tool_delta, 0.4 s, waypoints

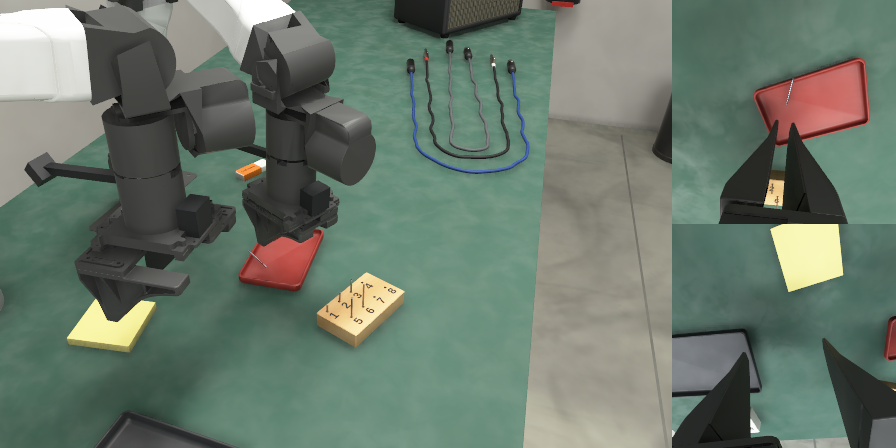R -204 408 476, 1 100 -4, 26 3 96, 75. L -87 460 639, -6 100 3, 68 2 73, 13. Camera 523, 0 57 82, 100 -1 0

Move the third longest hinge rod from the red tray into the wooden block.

R500500500500500500500 L510503545500522499499
